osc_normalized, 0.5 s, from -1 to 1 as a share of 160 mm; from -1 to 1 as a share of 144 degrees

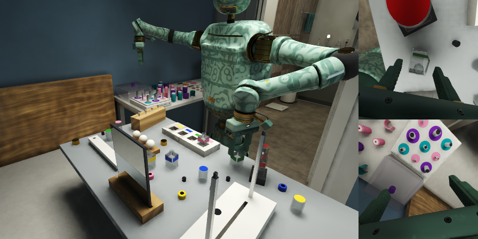R 377 -465 1055, -1 0 -100, 42 91 0, 110. L 341 412 872, 0 0 -100, 100 -6 0, 58. Base. Camera 853 869 1275, -46 -79 -41, -87 49 2

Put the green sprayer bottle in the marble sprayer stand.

[0.000, 0.000, 0.000, 0.000, 0.000, 0.000, -1.00, 0.001, 0.003, -0.134, 0.000, 0.000, 0.000, -0.05, 0.000, 0.000, 0.000]
